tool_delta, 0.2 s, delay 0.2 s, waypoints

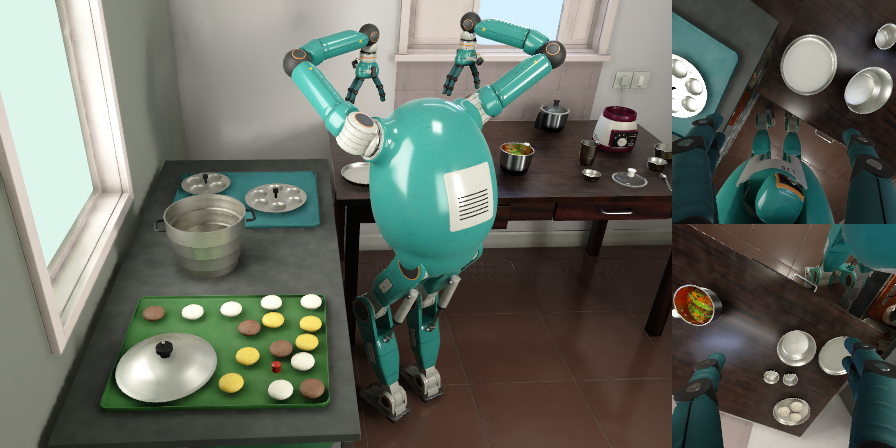R 478 716 2224, 0 100 0, -84 0 -54, 126, tips 0 -75 146, 12 74 147, -12 74 147. L 121 744 2143, 0 100 0, 84 0 54, 126, tips 0 75 145, 12 -74 147, -12 -74 147. Base. Camera 1046, 1 51 86, 100 -2 0

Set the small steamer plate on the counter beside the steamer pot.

R503502499500500500500 L497498499500500500500 B499500501
